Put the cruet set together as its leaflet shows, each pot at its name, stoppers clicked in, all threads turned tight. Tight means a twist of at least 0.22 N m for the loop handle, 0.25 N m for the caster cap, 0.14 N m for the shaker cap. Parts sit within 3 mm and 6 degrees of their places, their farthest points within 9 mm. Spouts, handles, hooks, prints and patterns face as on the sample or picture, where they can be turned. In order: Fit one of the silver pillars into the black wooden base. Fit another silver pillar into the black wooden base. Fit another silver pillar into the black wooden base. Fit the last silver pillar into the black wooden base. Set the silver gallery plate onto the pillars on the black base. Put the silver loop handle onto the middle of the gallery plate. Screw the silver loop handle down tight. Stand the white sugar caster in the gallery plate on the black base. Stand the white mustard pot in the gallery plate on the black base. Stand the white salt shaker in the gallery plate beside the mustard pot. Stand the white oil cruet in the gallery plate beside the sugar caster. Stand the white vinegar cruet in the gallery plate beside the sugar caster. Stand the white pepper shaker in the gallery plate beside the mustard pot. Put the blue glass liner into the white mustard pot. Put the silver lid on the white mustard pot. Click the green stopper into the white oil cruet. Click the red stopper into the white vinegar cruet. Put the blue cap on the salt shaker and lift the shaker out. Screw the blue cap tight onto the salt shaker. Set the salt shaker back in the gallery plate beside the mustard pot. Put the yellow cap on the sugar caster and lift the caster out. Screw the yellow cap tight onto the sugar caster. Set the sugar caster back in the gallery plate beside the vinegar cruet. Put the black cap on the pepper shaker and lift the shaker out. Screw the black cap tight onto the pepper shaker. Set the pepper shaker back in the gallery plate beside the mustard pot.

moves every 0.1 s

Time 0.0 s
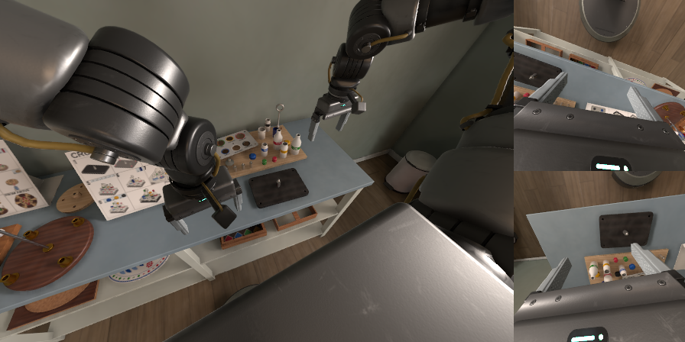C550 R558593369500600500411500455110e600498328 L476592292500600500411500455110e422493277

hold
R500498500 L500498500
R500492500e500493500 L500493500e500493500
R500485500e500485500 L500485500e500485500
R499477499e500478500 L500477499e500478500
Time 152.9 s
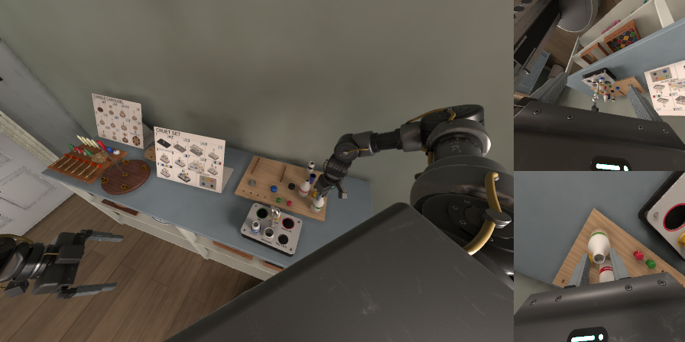C550 R575674356500600500411500454035e617564335 L408627278554582519467500594110e346546212

R500505500
hold
hold
R500500500500500499465
hold
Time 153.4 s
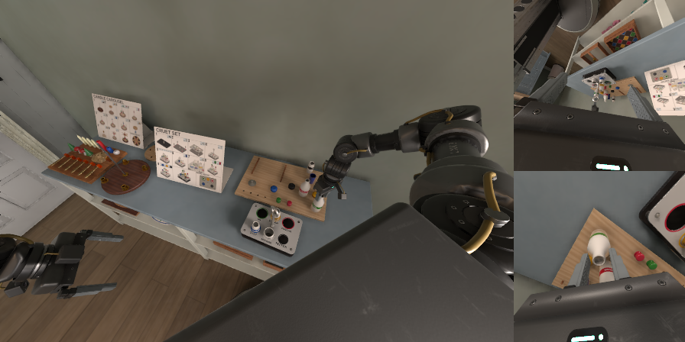C550 R575675357500600500411500454035e617565336 L408627278554582519467500594110e346546213

R500500500500500500500
hold
hold
hold
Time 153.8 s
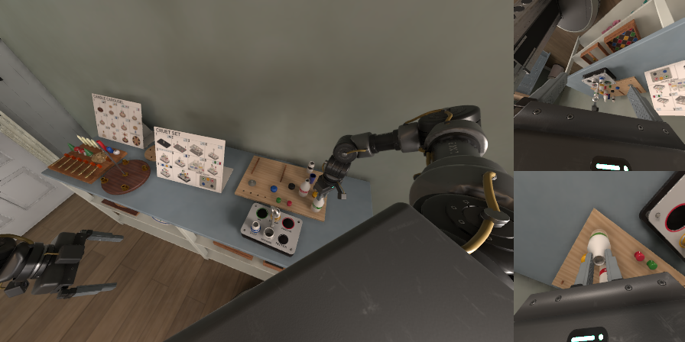C550 R575675357500600500411500454021e617565336 L408627278554582519467500594110e346546213

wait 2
R500493500
R499486500
R495473499500498500500e504485499
R488464498500496500500
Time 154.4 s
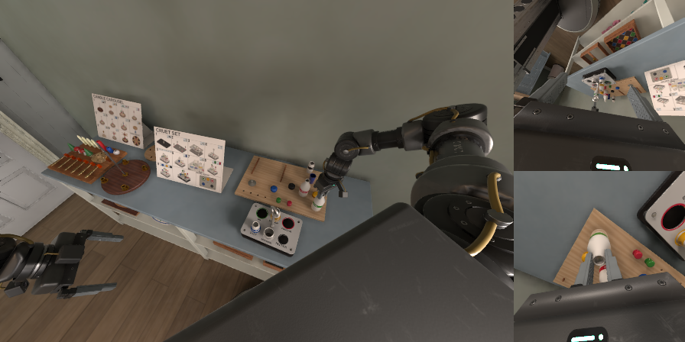C550 R575670356500600500411500454021e618563335 L408627278554582519467500594110e345546212

R475462496500493500500
R462467493500489500500
R452476492500486500500
R447483492499485500500
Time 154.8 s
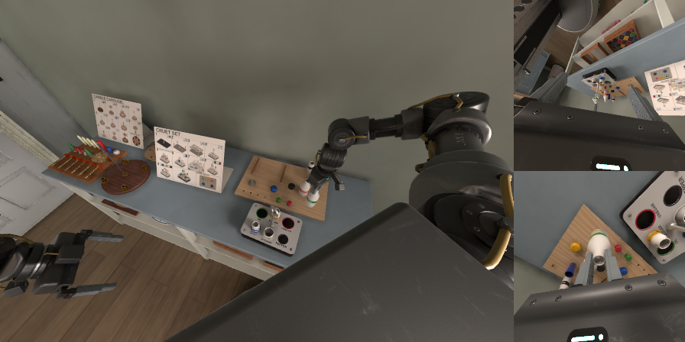C550 R562657354500600501419500442021e612558340 L408627278554582519467500594110e345546213

R446487492499485500500e454494529
R445488491500484500500e450493528
R445487491500483500500e449493525
R445487491500484500500
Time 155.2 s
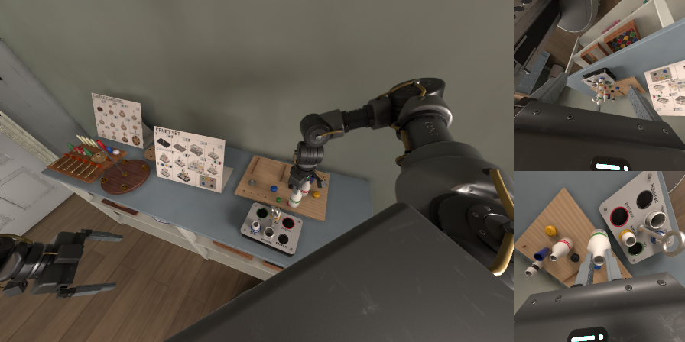C550 R540652351500600500433500426021e594555351 L408627278554582519467500594110e346546212

R446488491500484500500
R448490491500485500500
R451495492500486501500
R458503493500488501500
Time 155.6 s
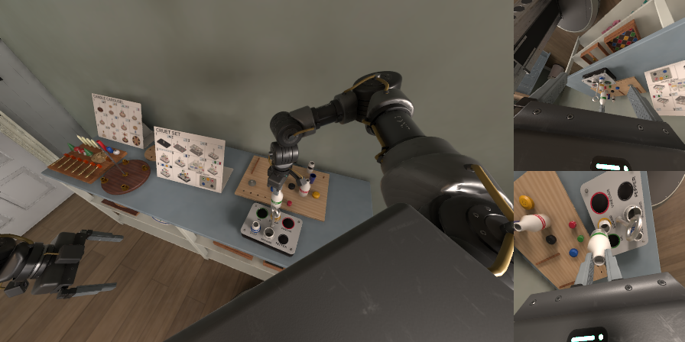C550 R522649348500600500448500415021e573555357 L408627278554582519467500594110e346546213

R467512494500490501500
R475519495500492500500
R483527497500495500500e477515501
R489531498500497500500e482519499
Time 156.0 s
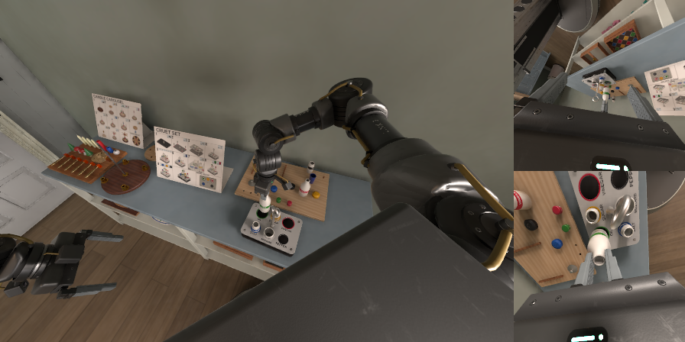C550 R508655346500600500460500408021e561560358 L408627278554582519467500594110e346546213

R494526499
R498519500
R500510500
hold
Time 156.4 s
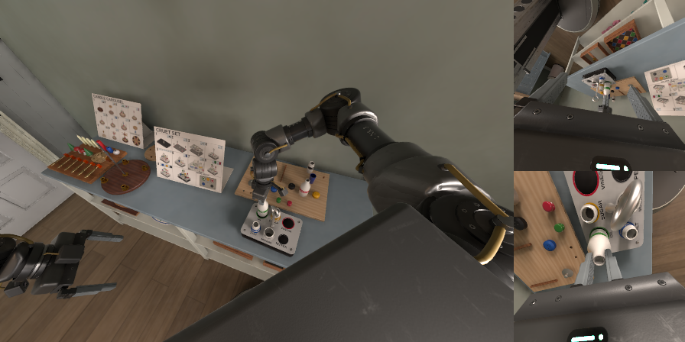C550 R507664346500600500461500408021e559566358 L408627278554582519467500594110e346546212

hold
hold
hold
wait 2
R501504500500499500500
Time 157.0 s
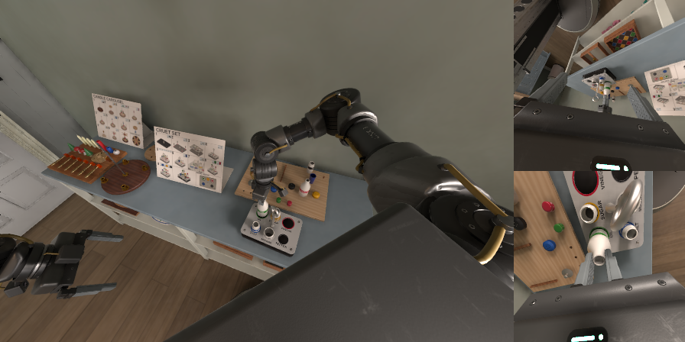C550 R507664346500600500461500408021e559566358 L408627278554582519467500594110e346546212

R500510500
R500518500
R500521500501500500500
R501520500
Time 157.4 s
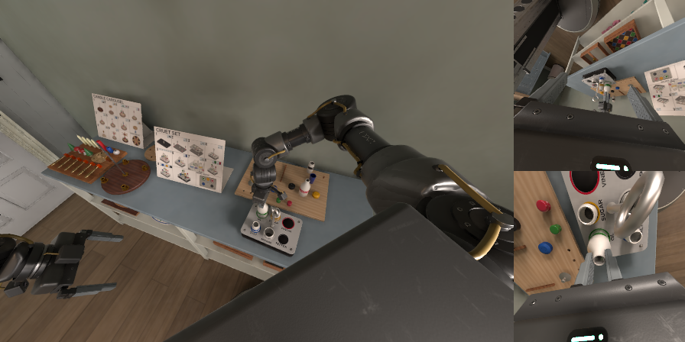C550 R507671346500600500462500408021e558570357 L408627278554582519467500594110e346546212

R500514500
R500509500
R500506499
R500504499
